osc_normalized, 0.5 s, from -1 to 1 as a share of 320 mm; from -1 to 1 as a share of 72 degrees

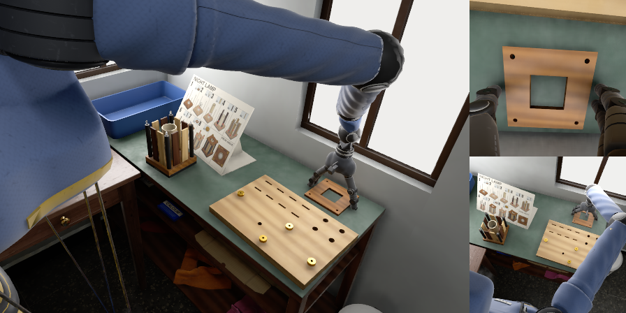R 886 -453 783, 0 1 -100, 21 98 1, 152, tips 0 -92 177, 15 91 178, -15 91 178. Camera -178 -670 1611, 70 44 -56, 56 -83 5

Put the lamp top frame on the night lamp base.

[-0.001, 0.000, -0.009, 0.000, 0.000, 0.000, -1.00, 0.000, 0.000, 0.000, 0.000, 0.000, 0.000, 0.000, 0.000, 0.000]
